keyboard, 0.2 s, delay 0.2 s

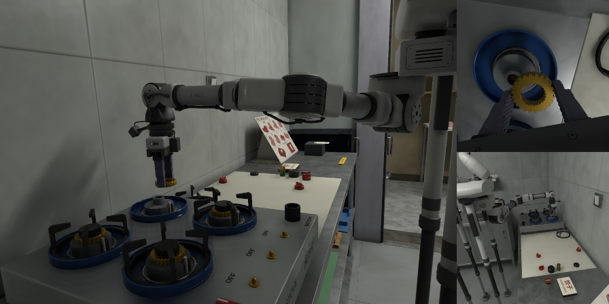R -182 203 762, -1 100 0, 11 0 99, 56. Base. Camera 372, -1 18 98, 100 5 0

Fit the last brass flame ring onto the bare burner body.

> a6 f3 s9 x10
